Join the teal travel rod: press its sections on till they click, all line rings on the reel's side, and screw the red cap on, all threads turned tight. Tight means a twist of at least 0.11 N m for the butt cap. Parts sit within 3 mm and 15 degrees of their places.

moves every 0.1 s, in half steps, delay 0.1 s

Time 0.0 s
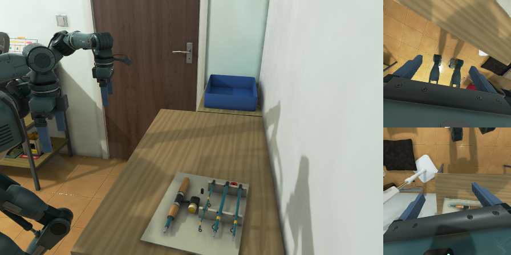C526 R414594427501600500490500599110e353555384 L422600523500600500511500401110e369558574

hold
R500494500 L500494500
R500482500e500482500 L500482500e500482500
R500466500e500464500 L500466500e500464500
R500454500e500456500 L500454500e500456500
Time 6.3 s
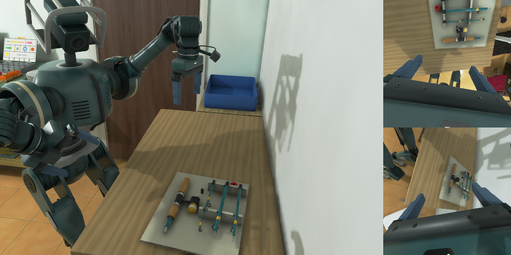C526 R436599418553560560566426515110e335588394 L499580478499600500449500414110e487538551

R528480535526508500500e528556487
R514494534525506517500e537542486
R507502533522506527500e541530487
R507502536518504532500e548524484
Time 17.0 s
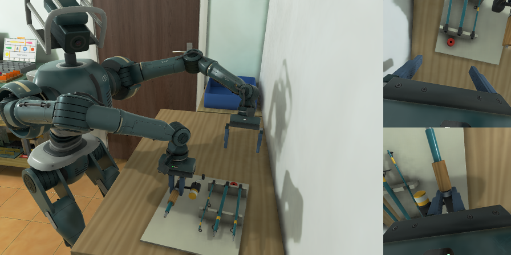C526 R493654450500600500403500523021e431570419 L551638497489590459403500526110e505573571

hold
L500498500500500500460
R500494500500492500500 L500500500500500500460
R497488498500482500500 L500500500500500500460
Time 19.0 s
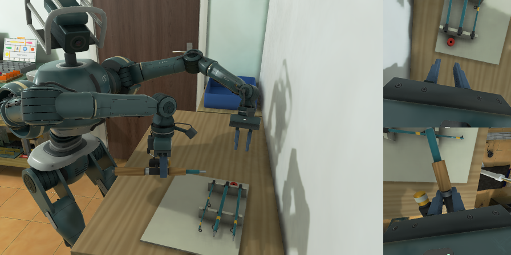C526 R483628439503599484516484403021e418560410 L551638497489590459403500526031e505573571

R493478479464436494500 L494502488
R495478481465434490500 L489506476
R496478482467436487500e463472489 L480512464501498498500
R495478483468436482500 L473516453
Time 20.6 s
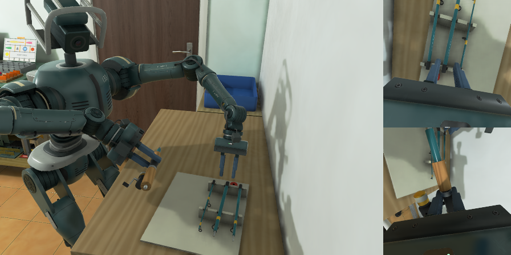C526 R480615431583555488556418513021e380562391 L535647467489591459403500525031e505575550

L501510498498500499496
L501522496
L499538492
L497550488
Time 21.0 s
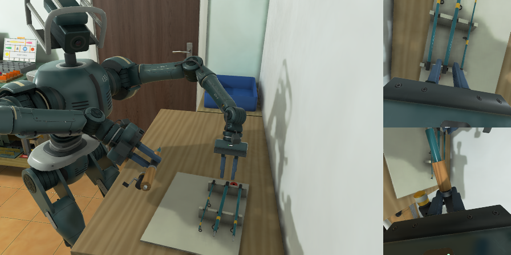C526 R480615431582555488557418513021e380562391 L535652466490590459403500525027e505577549

L497550485
L495542483
L497526488
L498514493498500499500
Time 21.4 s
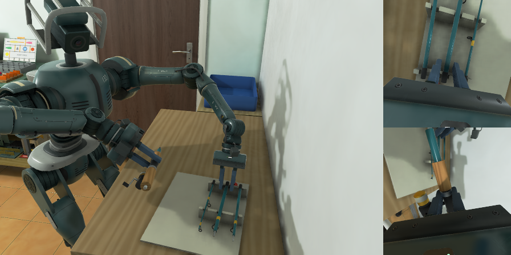C526 R480615431582555488557418512021e380562391 L535661462490590459403500525027e505583545

hold
hold
hold
L500500500500500500473
hold
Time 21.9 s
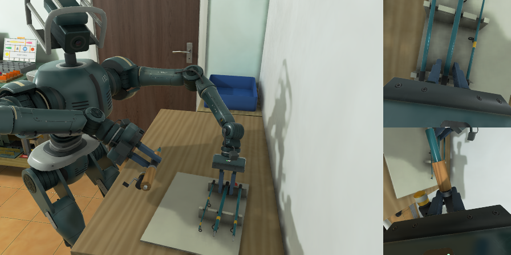C526 R480615431582555488557418512021e380562391 L535661462490590458403501525027e505583545

hold
hold
hold
hold
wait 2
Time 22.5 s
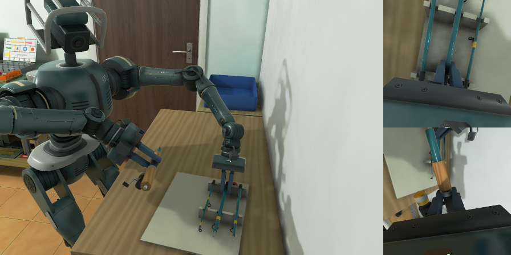C526 R480615431582555488557418512021e380562391 L535661462490590458403501525011e505584545

L500494500
L500488500
L500474500
L500462500
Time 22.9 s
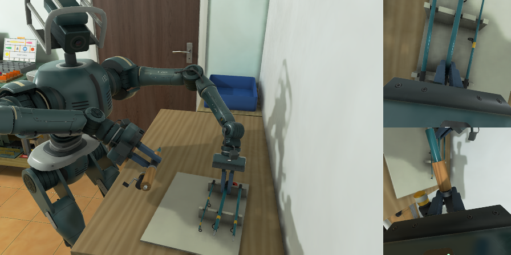C526 R481615431582555488557418512021e380562391 L535659462490590458403501525010e505582545

L500454500
L500450500
L500456500
L500470500
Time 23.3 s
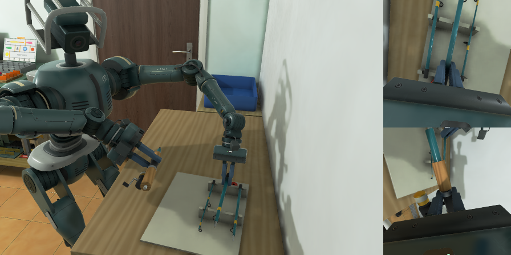C526 R480615431582555488557418512021e380562391 L535649462490590458403501525010e505576547

L500484500
hold
hold
hold
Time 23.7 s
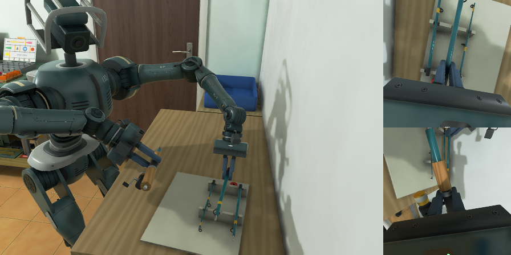C526 R480615431582555488557418512021e380562391 L535646462490590458403501525010e505575547

L498500509500506500500
L497500520500514500500
L494500533500526500500
L490500545502538501500
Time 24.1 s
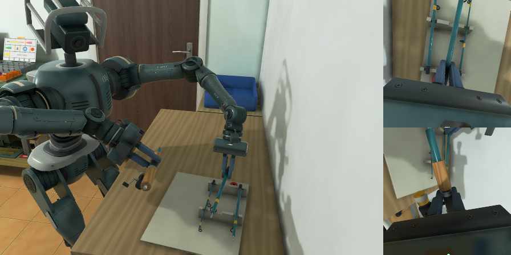C526 R480615431582555488557418512021e380562391 L533646467484590460408501539010e505576550

L488498560502550501500
L487498571502562501500
L486498578502570501500
L485498577500572503500
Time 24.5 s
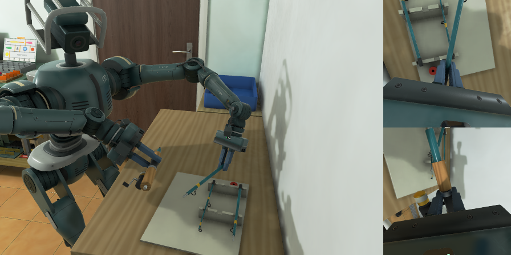C526 R480615431582555488557418512021e380562391 L531646481469590470431500573010e506579557

L485496574502574501500e500502513
L485494570500576500500e499494504
L485492564500576500500
R500498503 L484492559497576500500
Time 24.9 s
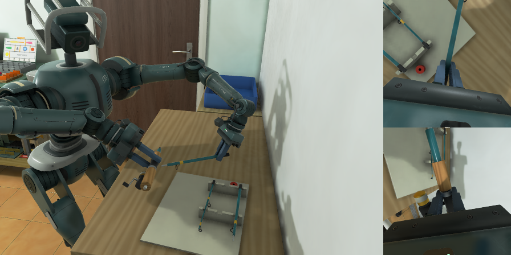C526 R480615431582555488557418512021e380562391 L527645498457590494488501599010e506579559

R503500510498498499500 L483490550494574501500
R504502518498498496500 L481488544490572500500
R506502528 L477488535485572503500
R509504537499500494500 L476488530481572505500
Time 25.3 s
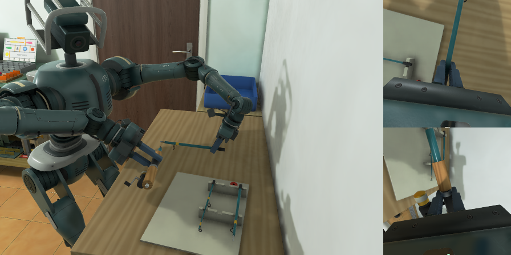C526 R482616436584554489555417513021e384563392 L523642507458590509542510590010e506578563

R511508547498498493500 L473486522475570509500
R513508554498498493500e560500514 L468484515473570512500
R514508560499498492500e565500518 L464482510475568516500
R516508561499498492500e568506523 L462480506478568518500
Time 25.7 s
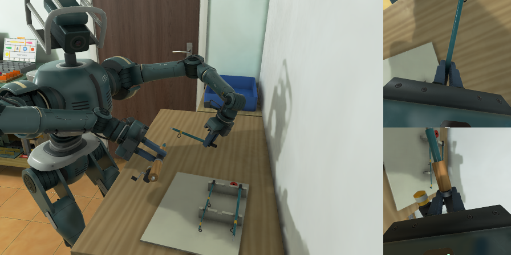C526 R484617447586549489550415514021e396564395 L517639510457589513576528559010e506577568

R514510560499498492500e569508529 L456478501480568522500
R514508557499498492500 L450476496480566525500
R512506553498498493500 L446476491485560526500
R511504544499498494500 L446474488487550526500
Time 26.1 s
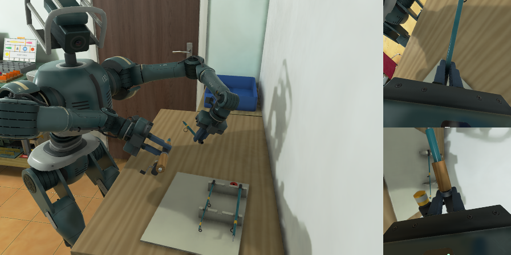C526 R488620461589544490545412516021e411566401 L505633509450583525586550507010e506578565

R508504535 L450476486490538523500
R505504527500498497500 L457480487492528519500e499496482
R503502515 L466484488495518516500
R501500506498500499500 L476488491497510510500
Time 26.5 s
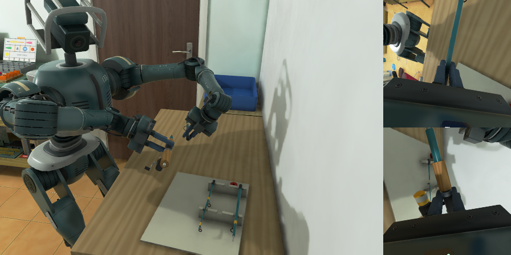C526 R489621465590542491543411515021e417568405 L497630507445578531579560489010e506578561

L488494496
hold
R500498500
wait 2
L496500505
L489502511499500502500
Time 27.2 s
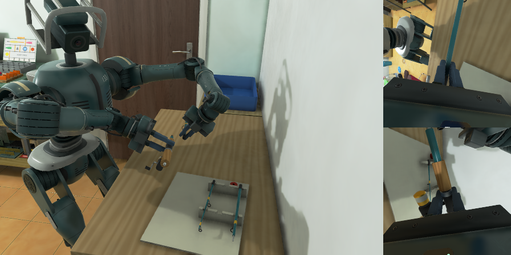C526 R489621466590542491543411516021e417568405 L495629506444577531578562487010e507578561

L482502519500500503500
L477502523500500503500
L472502519500500503500
L467502512500500503500
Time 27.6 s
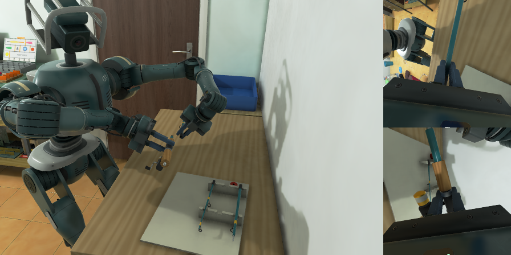C526 R489620466590542491543411516021e417568405 L491629510443576531577563487010e506579566

L468502505500500503500
L470500499
L477500497
L484500498
